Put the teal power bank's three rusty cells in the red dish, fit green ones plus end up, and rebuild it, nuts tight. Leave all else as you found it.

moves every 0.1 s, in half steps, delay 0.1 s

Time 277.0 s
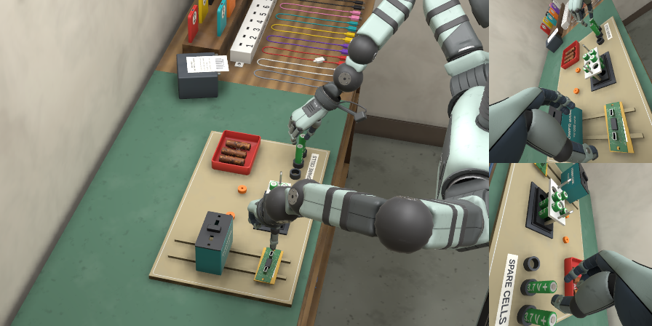C542 R540824633487597522415500448013t513521605i513558605m505537562r492534555e607731673 L516811542501600499537499407060t512497605i520425605m505424605r491466555e567731472

R501520498
R500524500t500498500
R500524500
R503514499
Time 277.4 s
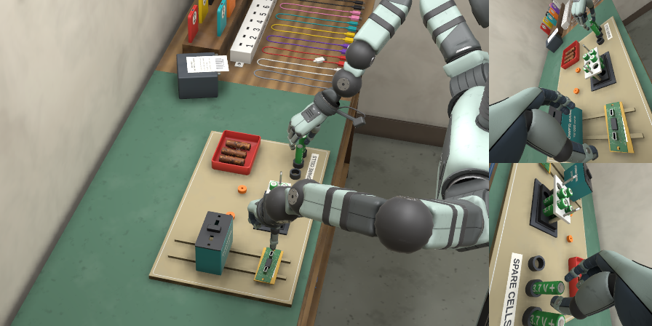C542 R539829633487597522415501448016t513519605i513560605m505537562r492534555e604734673 L516811542501600499537499407060t512497605i520425605m505424605r491466555e567731472

R503504499
hold
hold
Rt500504500i499497500
Rt500506500i500495500
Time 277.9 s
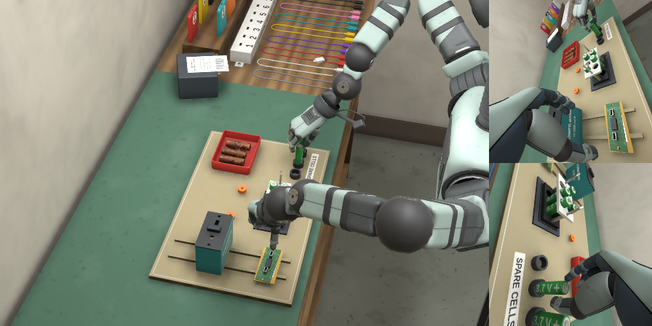C542 R539829633487597522415500448016t513520605i513559605m505537562r492534555e603734674 L516811542501600499537499407060t512497605i520425605m505424605r491466555e567731472

Rt500506500i500495500
Rt500505500i500495500
Rt500505500i500495500
Rt500503499i500497499
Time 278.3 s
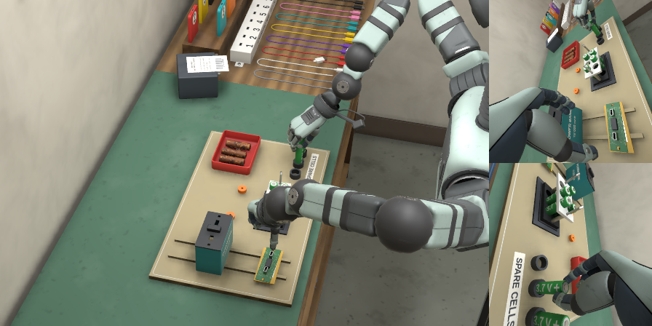C542 R539829633487597522415500448007t513525605i513554606m505537562r492534555e603734674 L516811542501600499537499407060t512497605i520425605m505424605r491466555e567731472

Rt500507498i501493498m500500498r500500499
Rt501511496i502489496m500500497r500500497
R503492499
R503480499t501511497i502489497m500500497
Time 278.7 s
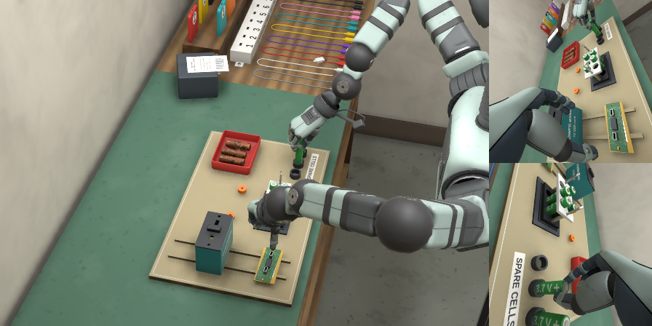C542 R540829633487597522415500448005t513527604i513552605m506537560r492534553e603734673 L516811542501600499537499407060t512497605i520425605m505424605r491466555e567731472

R501460498t501509498i501491498r500500498
R500436496t501506499i501494499m500500497r500500498
R497418486t500505499i500495499r500500498e531460484
R492410471t501505499m500500498r500501498
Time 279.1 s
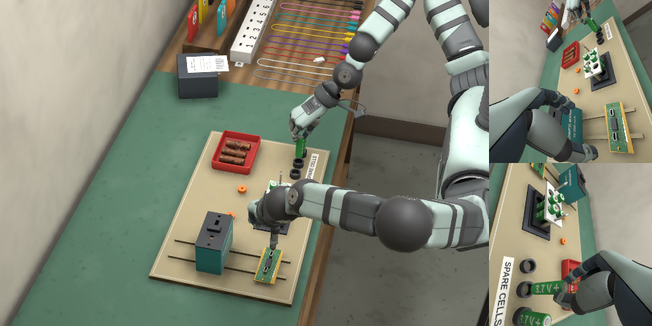C542 R539817632487597522415500448006t513526605i513553606m506537557r492534551e609727671 L516811542501600499537499407060t512497605i520425605m505424605r491466555e567731472

R480418452
R470434431
R465456417t501507498i501493498
R462476410t500508497i501492497m500500499r500501499
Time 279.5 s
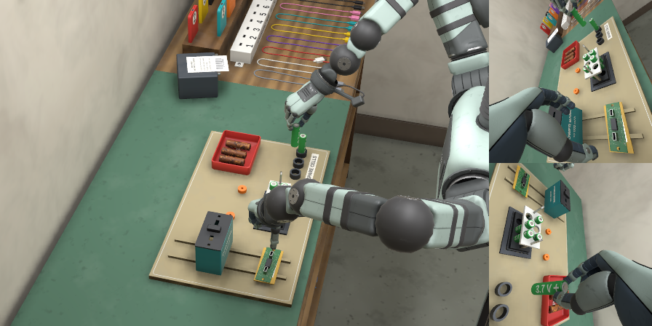C542 R533803618487597522415501448006t513526605i513553606m506537556r492535550e606717658 L516811542501600499537499407060t512497605i520425605m505424605r491466555e567731472

R462490407t500507498i501493498m500501498
R460496406499498502500t500505499i500496499m500500499
R464500411i501496499
R471502422m500500501r500499501
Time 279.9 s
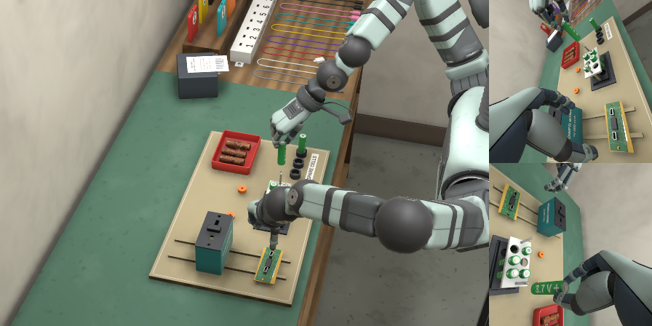C542 R524802596487597522415501447006t512526605i513553605m506537555r492536549e594715641 L516811541501600499537499407060t512497605i520425605m505424605r491466555e567731472

R479512444
R489530472
R498540492e468524494
R502536501
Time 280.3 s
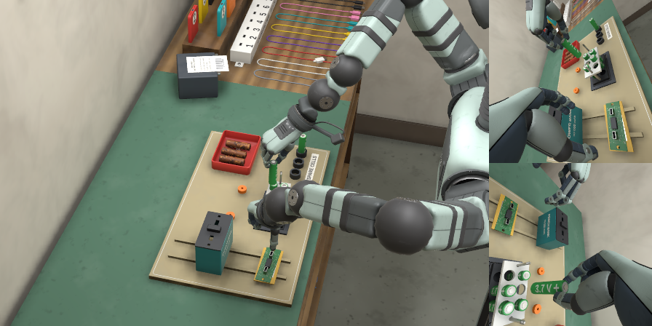C542 R521808590487597522415501447007t512526605i513553605m506537555r492535550e587718634 L516811541501600499537499407060t512497605i520425605m505424605r491466555e567731472

R502522504
R503508502
hold
hold
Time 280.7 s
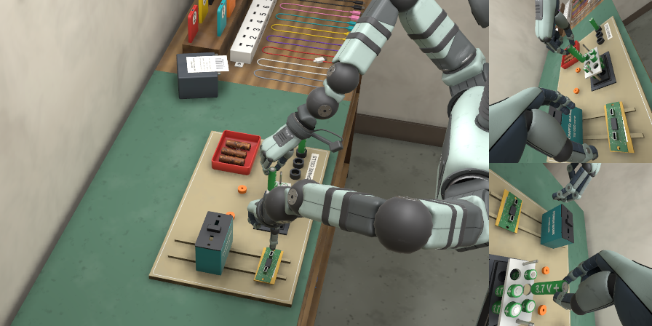C542 R521811590487597522415500447007t512526605i513553605m506537555r492535550e585719634 L516811541501600499537499407060t512497605i520425605m505424605r491466555e567731472

hold
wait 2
R502498504
hold
hold
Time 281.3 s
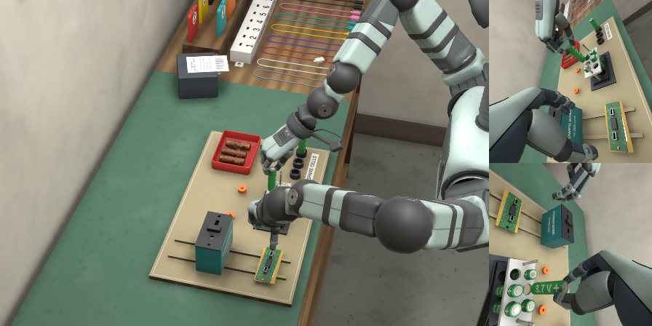C542 R521811590487597522415500447007t512526605i513553605m506537555r492535550e586719634 L516811541501600499537499407060t512497605i520425605m505424605r491466555e567731472

hold
R503502502
R502506504t502505499m500500501
R502510504498500499500
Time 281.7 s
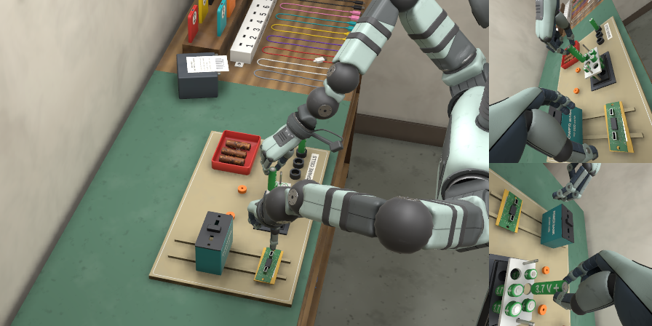C542 R521811590487597522415500447007t513526605i513553605m506537555r492535550e585720634 L516811541501600499537499407060t512497605i520425605m505424605r491466555e567731472

R503510502
R503510502
R505510503499500502500
R504510505
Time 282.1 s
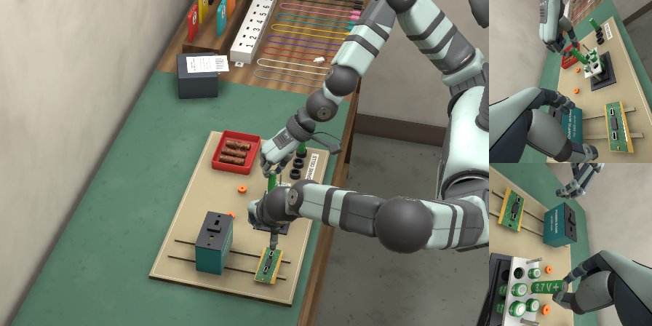C542 R521814591487597521415500447007t514526605i513553605m506537556r492535550e584721635 L516811541501600499537499407060t512497605i520425605m505424605r491466555e567731472

R502510504497500501500
R502510501
R502510501
R502510501
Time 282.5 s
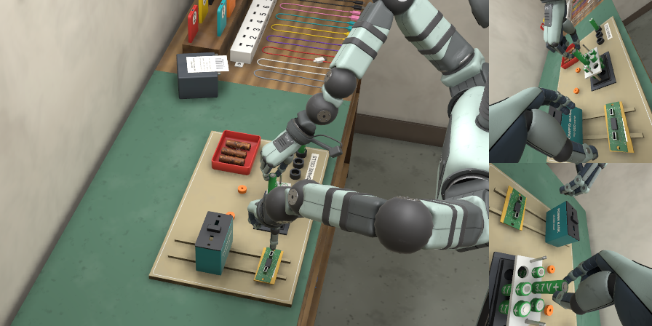C542 R521816591487597520415499447007t514526605i513553605m506537556r492535550e583723635 L516811541501600499537499407060t512497605i520425605m505424605r491466555e567731472

R502510501
R503510502
R503510502t499505499
R504510500
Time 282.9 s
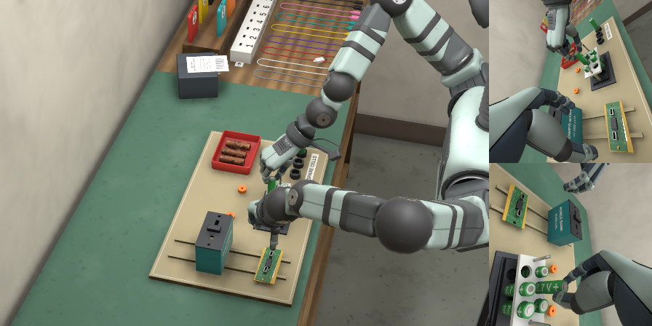C542 R521819591487597520415499447007t514526605i513553605m506537556r492535550e582724635 L516811541501600499537499407060t512497605i520425605m505424605r491466555e567731472

R502510501
R503510502
R503510502
R504510500
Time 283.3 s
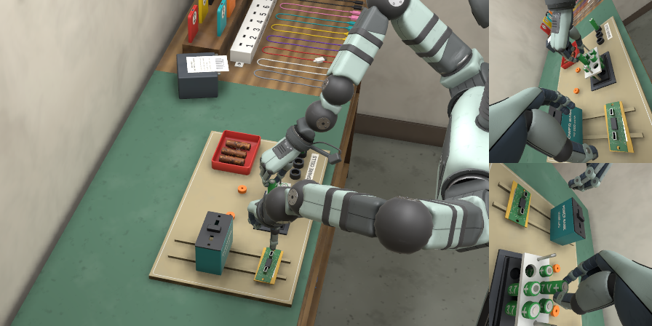C542 R521821591487597520415499447007t513526605i513553605m506537556r492535550e580725635 L516811541501600499537499407060t512497605i520425605m505424605r491466555e567731472

R502510501
R502510501
R502508501
R503508502
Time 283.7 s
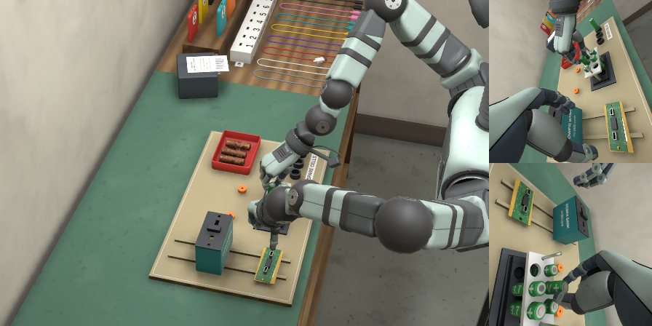C542 R521824591487597520415499447007t513526605i513553605m506537556r492535550e579727634 L516811541501600499537499407060t512497605i520425605m505424605r491466555e567731472

hold
R504500500t501505498
hold
hold
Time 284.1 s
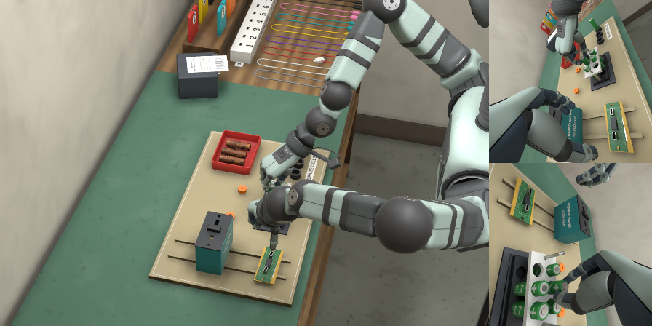C542 R521825591487597520415499447007t513526604i513553605m506537556r492535550e579727634 L516811541501600499537499407060t512497605i520425605m505424605r491466555e567731472

hold
hold
R502502501
R502504501
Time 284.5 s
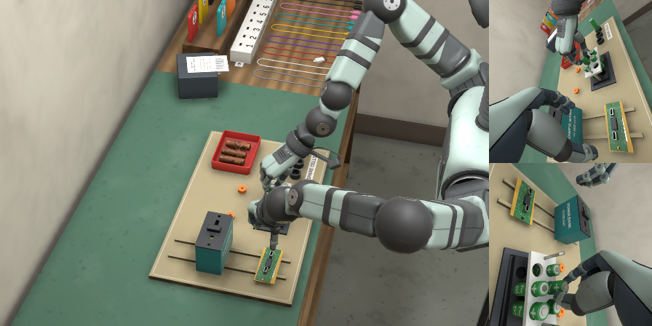C542 R521825591487597520415499447006t513526604i513553605m506537556r492535550e579727634 L516811541501600499537499407060t512497605i520425605m505424605r491466555e567731472

R502508501
R502510501
R503510502
R503510502
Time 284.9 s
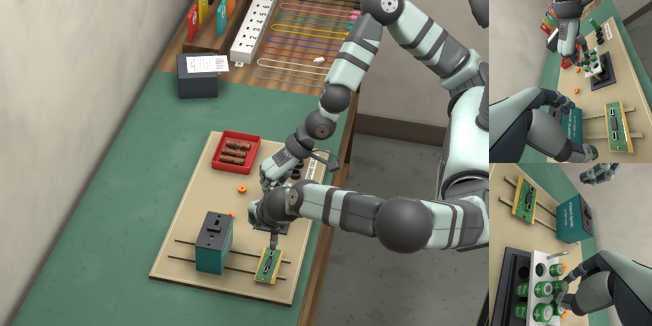C542 R521827591487597520415499447006t513526604i513553605m506537556r492535550e578728634 L516811541501600499537499407060t512497605i520425605m505424605r491466555e567731472

R503510502
hold
hold
hold
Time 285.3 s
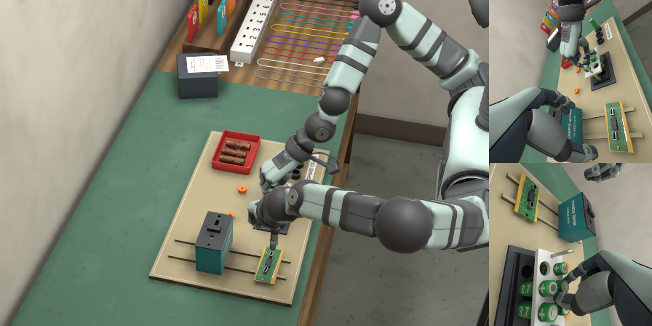C542 R521828591487597520415499447006t513526604i513553605m506537556r492535550e577729634 L516811541501600499537499407060t512497605i520425605m505424605r491466555e567731472

hold
Rt501504499i500496499
Rt500501500i500499500
Rt500499500i500501500
hold
Rt500499500i500501500
Rt500499500i500501500
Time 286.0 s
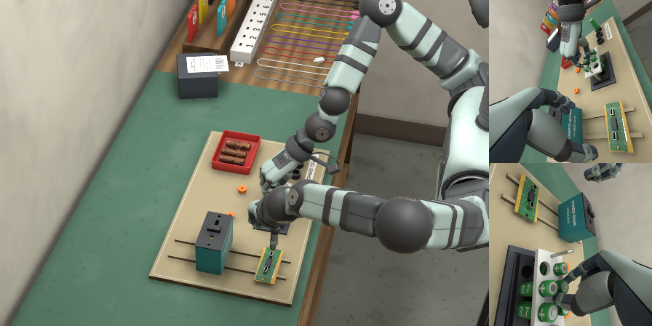C542 R521828591487597520415499447009t513525604i513554606m506537556r492535550e577729634 L516811541501600499537499407060t512497605i520425605m505424605r491466555e567731472

Rt500498500i500502500
Ri500502500
Ri500502500m500500502r500499502
Rt500499500
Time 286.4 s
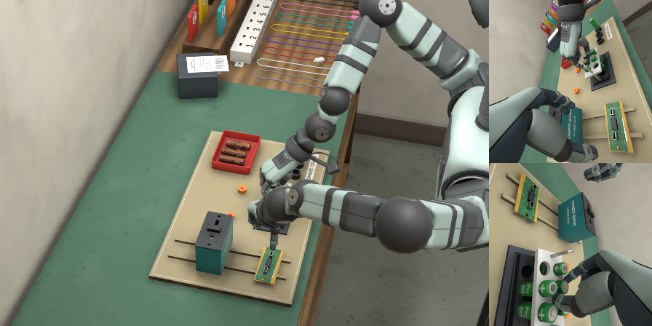C542 R521828591487597520415499447012t513523604i513557606m506537557r492534551e577729634 L516811541501600499537499407060t512497605i520425605m505424605r491466555e567731472

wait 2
R502496501
R502486501
R503472502
R505452503m500499502r500500502
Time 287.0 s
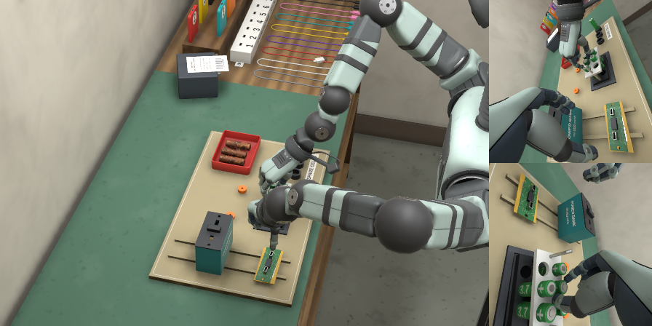C542 R521826591487597520415499447012t513523604i513557606m506537558r492534551e578727634 L516811541501600499537499407060t512497605i520425605m505424605r491466555e567731472

R506438506t500499500m500499503r500500503
R510448518500492500500r500500503
R516472534500482500500r500500502e528494558
R525490561500470500500m499500502
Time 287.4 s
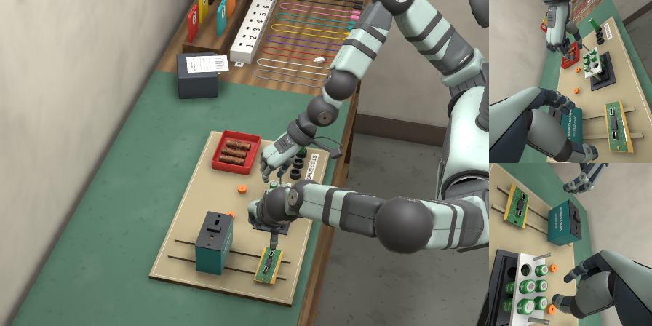C542 R522816593486597519417499444012t513522604i513557606m506536561r492534554e585722641 L517811541501600499537499407060t512497605i520425605m505424605r491466555e567731472

R533498582500460500500
R540500594502454501500m500500501
R544500599502450501500
R544500599502448501500i499500500
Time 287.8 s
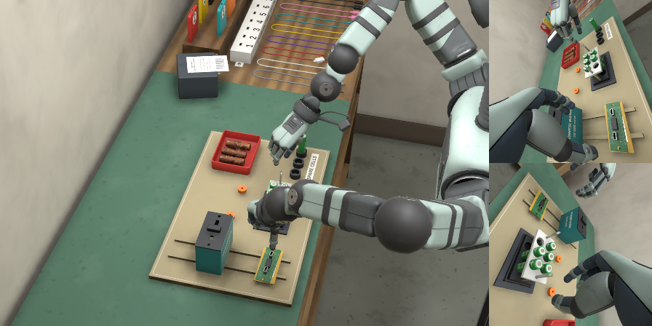C542 R529815611480597515438499422012t513522604i513557606m505536562r492534555e598726663 L516811542501600499537499407060t512497605i520425605m505424605r491466555e567731472

R542500598502446501500
R541500597503448499500e557530555
R538500593503450499500e544524539
R531502571502456501500e523514519
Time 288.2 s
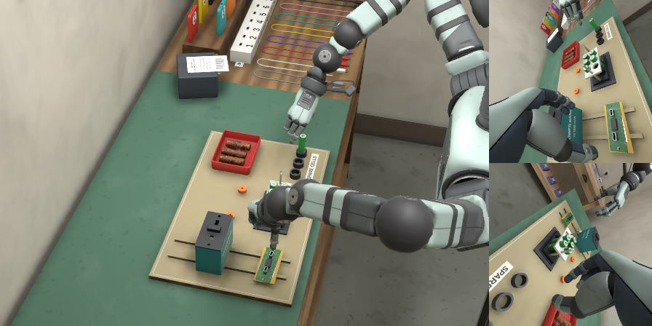C542 R537815631476597506472499404013t513522604i512558606m506536562r492534555e611732676 L517811542501600499537499407060t512497605i520425605m505424605r491466555e567731472

R521506549502462501500
R516520534503478499500
R513532527501492498500
R510534518
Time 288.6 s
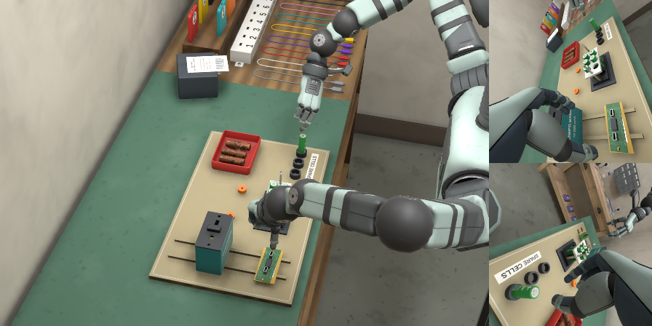C542 R542818642474597501494500400013t513522604i512558606m506536562r492534555e612734678 L516811542501600499537499407060t512497605i520425605m505424605r491466555e567731472

R506528509
R503516502
hold
R501500498
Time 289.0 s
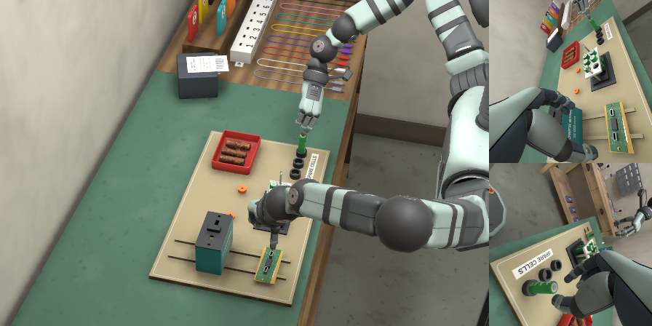C542 R542824644475597501494499400013t513522604i512558606m506536562r492534555e611736678 L516811542501600499537499407060t512497605i520425605m505424605r491466555e567731472

hold
R503500499t500498500i500501500
R501508498t500497500i500502500
R500518496
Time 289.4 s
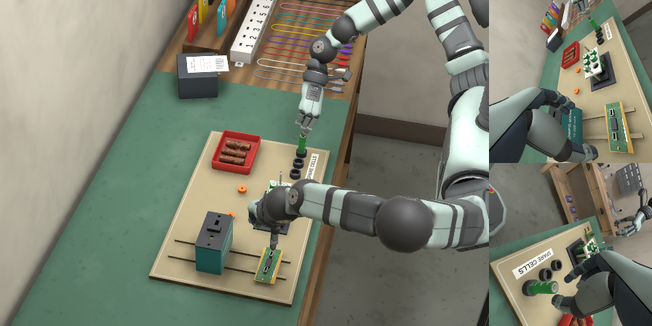C542 R542824644475597501494500400014t512521604i512558606m506536562r492534555e610736679 L516811542501600499537499407060t512497605i520425605m505424605r491466555e567731472

R499524497
R501522498
R501512498
hold
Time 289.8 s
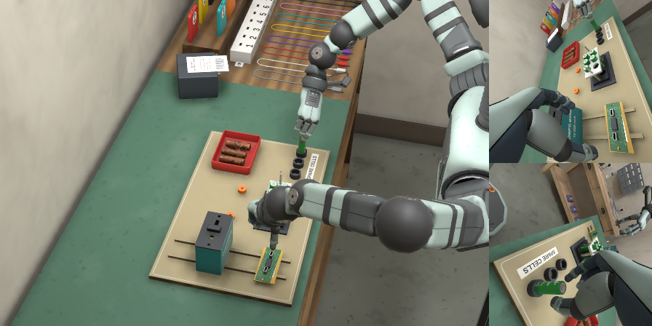C542 R542829643475597501494499400016t512519604i512559606m506536562r492534555e608738679 L516811542501600499537499407060t512497605i520425605m505424605r491466555e567731472

hold
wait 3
R502498497
hold
hold
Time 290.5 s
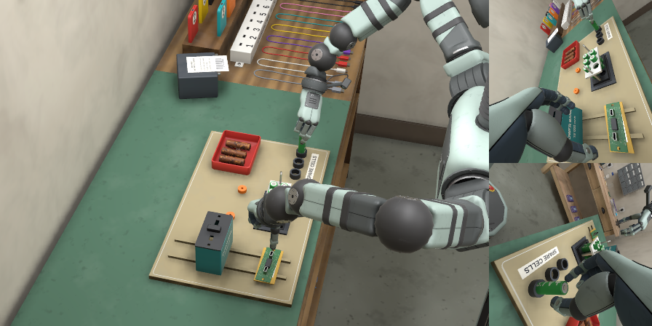C542 R542829643475597501494500400016t512519604i512559606m506536562r492534555e608738679 L516811542501600499537499407060t512497605i520425605m505424605r491466555e567731472

hold
Rt500504500i500495500
Rt500505500i500494500
Ri500493499
Rt500504500i500494499
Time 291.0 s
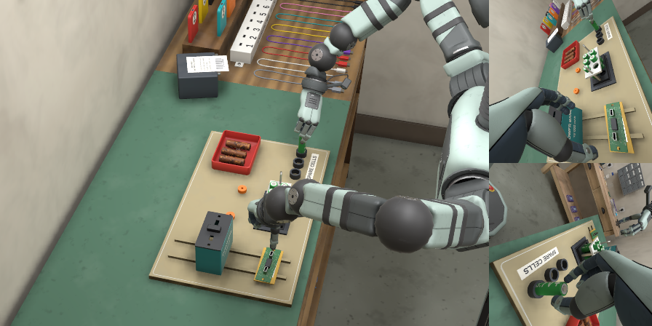C542 R542829643475597501494500400011t512522604i512555606m506536562r492534555e608738679 L516811542501600499537499407060t512497605i520425605m505424605r491466555e567731472

Rt500503500
Rt500499500i500499500
Rt501504499i501496499
Rt501508498i501492498m500500498r500500498
Rt501511497i502490497m500500497
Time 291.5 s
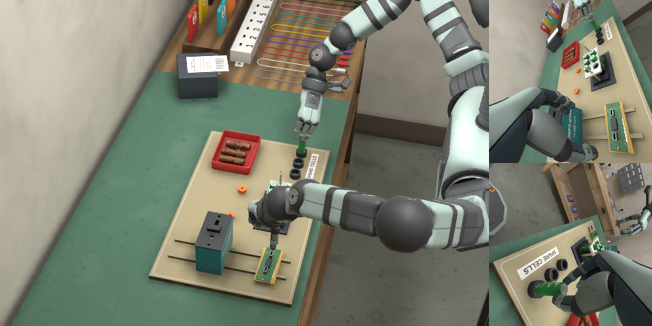C542 R542829643475597501494500400007t513524604i513551605m506536562r492534555e608738679 L516811542501600499537499407060t512497605i520425605m505424605r491466555e567731472

Rr500500497
R503492499t501511497i502490497m500500497
R503480499r500500498
R502456497m500500497r500500498
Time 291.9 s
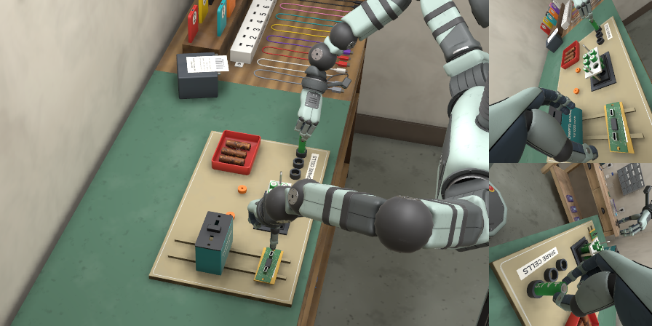C542 R542827643475597501494500400006t513525604i514551605m506536558r492534552e609737678 L516811542501600499537499407060t512497605i520425605m505424605r491466555e567731472

R500428493i501489496r500500498
R497410479
R492406460m500500497r500500498
R486418437500490500500e492470476
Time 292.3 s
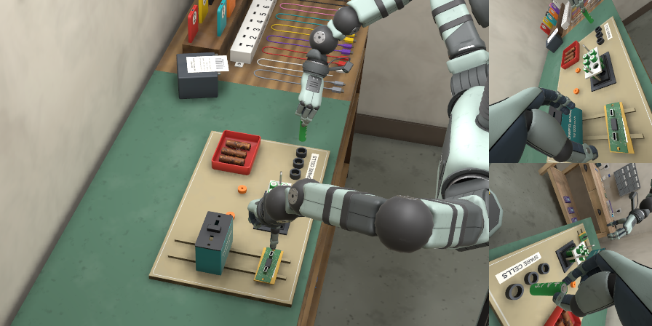C542 R541808637474597501495500400006t513525604i513551605m506536555r492534549e614729675 L517811542501600499537499407060t512497605i520425605m505424605r491466555e567731472

R480440416500472500500
R474466403500460500500i501490497m500501499r500501499
R471486396500462500500
R473494393499466502500
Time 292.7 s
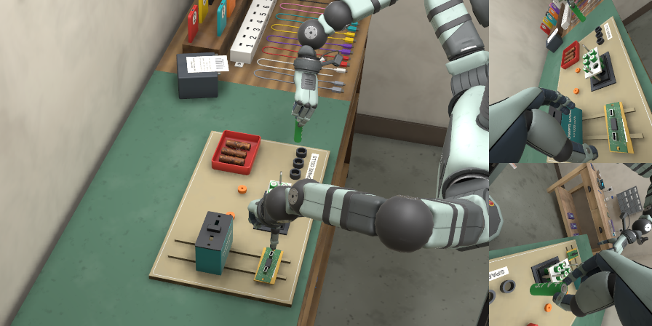C542 R535802619475597496518500402007t513525604i513551605m506537553r492535548e602725666 L516811542501600499537499407060t512497605i520425605m505424605r491466555e567731472

R476496392499468502500
R476498395499470502500m500501499r500501499
R475500397500470500500
R476500407500472500500
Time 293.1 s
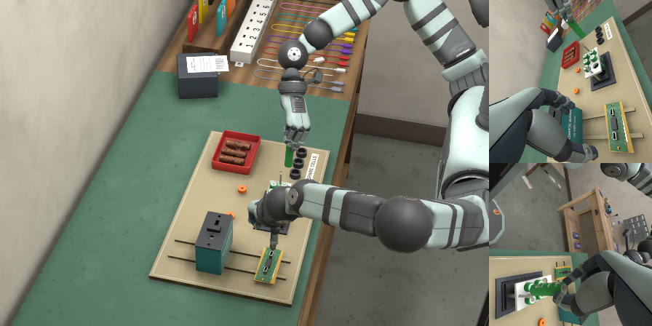C542 R530801595477597490541500409007t513525604i513551605m506538553r492536547e588726652 L516811542500600499537499407060t512497605i520425605m505424605r491466555e567731472

R481500424499476502500
R487510449499482502500
R494528472
R500538488
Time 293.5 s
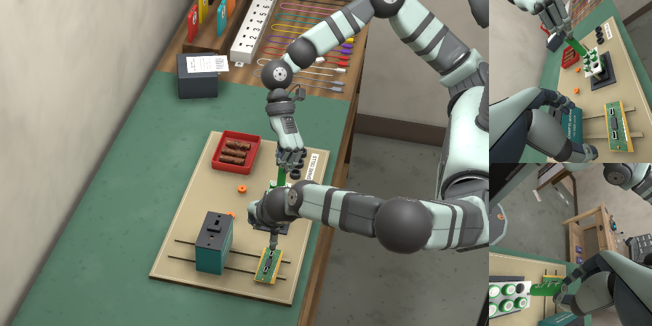C542 R526804583479597487553500415007t513525604i513551605m506538552r492536547e579730643 L516811541501600499537499407060t512497605i520425605m505424605r491466555e567731472

R501536498 L503498502
R503524502
R503510502
hold
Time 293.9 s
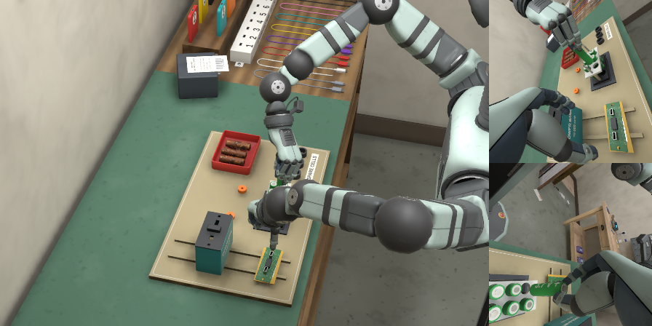C542 R526810582478597486552500415007t513525604i513551605m506538552r492536547e577732642 L516811541501600499537499407060t512497605i520425605m505424605r491466555e567731472

hold
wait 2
R502498504
hold
hold
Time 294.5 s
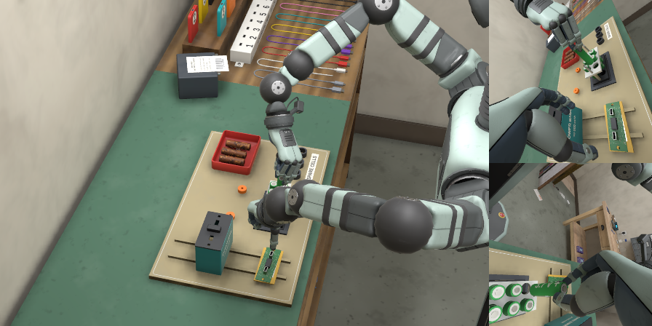C542 R526810582478597486552500415007t513525604i513551605m506538552r492536547e577732642 L516811541501600499537499407060t512497605i520425605m505424605r491466555e567731472

R503498502
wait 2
R503504502
R503508502498500499500
R503510502e491518506
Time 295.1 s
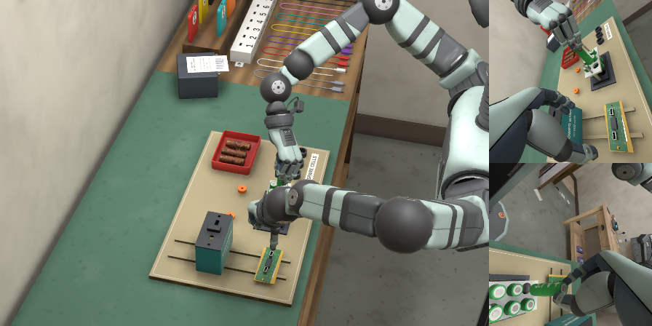C542 R526811583478597486552500415007t513525604i513551605m506538552r492536547e577733642 L516811541501600499537499407060t512497605i520425605m505424605r491466555e567731472

R503510502499500497500
R503510502
R502510501
R503510502
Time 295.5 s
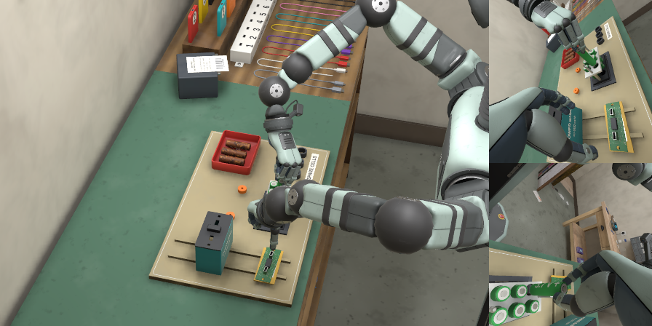C542 R526813583480597486552498415007t513525604i513551605m506538552r492536547e576735643 L516811541501600499537499407060t512497605i520425605m505424605r491466555e567731472

R503510502
R503510502
R502512501
R502512501
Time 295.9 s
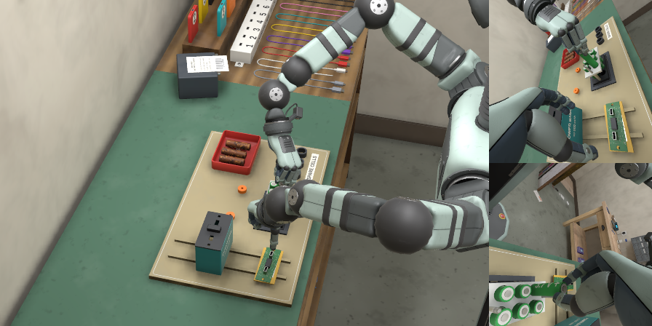C542 R526816583480597486552498415007t513525604i513551605m506538552r492536547e575736643 L516811541501600499537499407060t512497605i520425605m505424605r491466555e567731472

R502510501
R503508502
R504510500
R504510500
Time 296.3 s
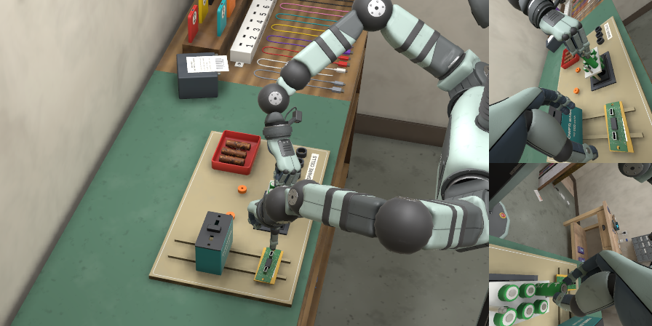C542 R526818583480597486552498415007t513525604i513551605m506538552r492536547e575737643 L516811541501600499537499407060t512497605i520425605m505424605r491466555e567731472

R502510501
R502510501
R502510501
R503510502
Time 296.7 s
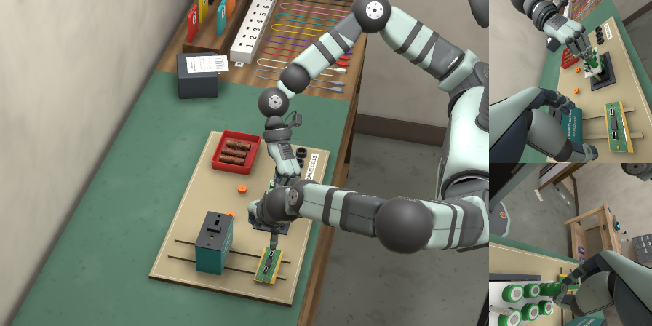C542 R526821583480597486552498415007t513525604i513551605m506538552r492536547e574739642 L516811541501600499537499407060t512497605i520425605m505424605r491466555e567731472

R503510502
R504510500
R502510501
hold
